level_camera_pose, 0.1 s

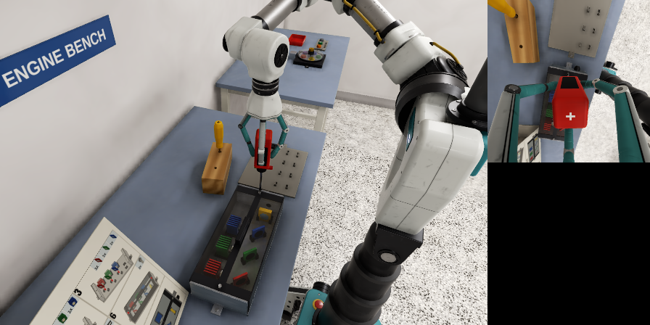R 59 531 625, 3 100 1, 80 -1 -60, 36, tips 0 -27 198, 24 14 198, -16 9 196. Base. Camera 741, 1 66 75, 100 -2 0
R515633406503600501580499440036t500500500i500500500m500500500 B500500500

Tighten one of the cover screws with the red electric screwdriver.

R515634406503600501580499440021t501538486i454461471m524483489
